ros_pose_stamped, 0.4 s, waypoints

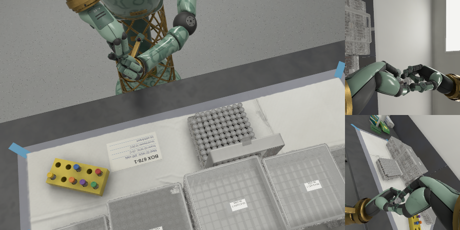R 469 -89 194, -1 0 -100, 90 43 -1, 8, tips 14 24 104, 13 54 105, 6 37 57. L 482 -105 193, 4 -56 83, -88 -41 -24, 0, tips 15 -36 102, 15 -35 56, 5 -34 51. Camera 891 -72 705, -43 10 -90, 26 97 -2
right_pose: {position: {x: 0.4692, y: -0.0893, z: 0.1942}, orientation: {x: -0.532, y: -0.847, z: 0.002, w: 0.003}}
right_gripper: {position: 0.0084}
right_thumb: {thumb_x: 0.0139, thumb_y: 0.0242, thumb_z: 0.1040}
right_index: {index_x: 0.0133, index_y: 0.0537, index_z: 0.1047}
right_middle: {middle_x: 0.0057, middle_y: 0.0366, middle_z: 0.0570}
left_pose: {position: {x: 0.4821, y: -0.1052, z: 0.1933}, orientation: {x: 0.166, y: -0.241, z: 0.823, w: 0.487}}
left_gripper: {position: 0.0000}
left_thumb: {thumb_x: 0.0147, thumb_y: -0.0364, thumb_z: 0.1018}
left_index: {index_x: 0.0152, index_y: -0.0346, index_z: 0.0559}
left_middle: {middle_x: 0.0046, middle_y: -0.0336, middle_z: 0.0508}

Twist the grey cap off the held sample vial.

right_pose: {position: {x: 0.4692, y: -0.0893, z: 0.1947}, orientation: {x: -0.621, y: -0.784, z: 0.001, w: 0.005}}
right_gripper: {position: 0.0101}
right_thumb: {thumb_x: 0.0127, thumb_y: 0.0230, thumb_z: 0.1050}
right_index: {index_x: 0.0122, index_y: 0.0554, index_z: 0.1057}
right_middle: {middle_x: 0.0057, middle_y: 0.0366, middle_z: 0.0601}
left_pose: {position: {x: 0.4822, y: -0.1054, z: 0.1932}, orientation: {x: 0.166, y: -0.241, z: 0.823, w: 0.487}}
left_thumb: {thumb_x: 0.0144, thumb_y: -0.0575, thumb_z: 0.0924}
left_index: {index_x: 0.0142, index_y: -0.0296, index_z: 0.0537}
left_middle: {middle_x: 0.0055, middle_y: -0.0298, middle_z: 0.0499}
